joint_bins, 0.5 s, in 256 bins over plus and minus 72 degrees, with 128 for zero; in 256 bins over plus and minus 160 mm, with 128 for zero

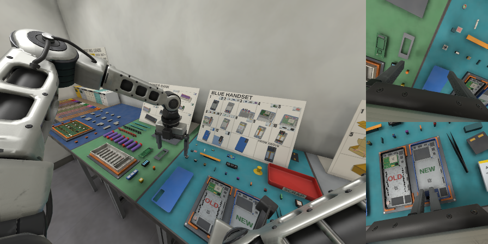R joints 114 -2 -118 133 -113 75 -40, 299 -2 31, 50 -1 -87, -2 -100 0, 13. L joints -45 137 30 101 120 -62 42, 449 289 84, 0 0 -100, 15 -99 0, 110. Torso joints 319. Base. Camera 120 46 421, 77 45 -46, 50 -87 0

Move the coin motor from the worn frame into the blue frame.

122 124 144 98 167 135 137 31 128 128 128 128 128 128 128 255 128 128 128 128
